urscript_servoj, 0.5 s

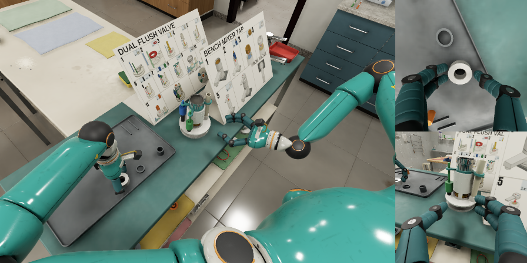R joints 118 49 -114 135 162 65 22, 469 55 88, 69 68 -23, 72 -68 14, 50, tips 0 -34 146, 12 33 147, -12 34 147. L joints 87 110 -75 118 -79 73 -151, 393 429 27, 0 -1 -100, -100 0 0, 48, tips 0 32 145, 12 -33 146, -12 -32 146. Torso joints 409. Base. Camera 74 313 666, 56 -22 -80, -28 -96 6
servoj([2.0556, 0.8637, -1.9934, 2.3635, 2.8201, 1.1358, 0.3773]) # right
rq_move(153) # right
set_thumb([0.000, -0.034, 0.146]) # right
set_index([0.012, 0.033, 0.147]) # right
set_middle([-0.012, 0.034, 0.147]) # right
servoj([1.5223, 1.9147, -1.3021, 2.0555, -1.3822, 1.2708, -2.6314]) # left
rq_move(158) # left
set_thumb([0.000, 0.032, 0.145]) # left
set_index([0.012, -0.033, 0.146]) # left
set_middle([-0.012, -0.032, 0.146]) # left
set_torso([0.409])
set_base([0.000, 0.000, 0.0000])

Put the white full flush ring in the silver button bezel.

rq_move(152) # right
set_middle([-0.012, 0.033, 0.147]) # right
servoj([1.5212, 1.9155, -1.3026, 2.0564, -1.3832, 1.2672, -2.6318]) # left
rq_move(184) # left
set_thumb([0.000, 0.026, 0.145]) # left
set_index([0.012, -0.025, 0.147]) # left
set_middle([-0.012, -0.025, 0.146]) # left
set_base([0.000, 0.000, 0.0002])
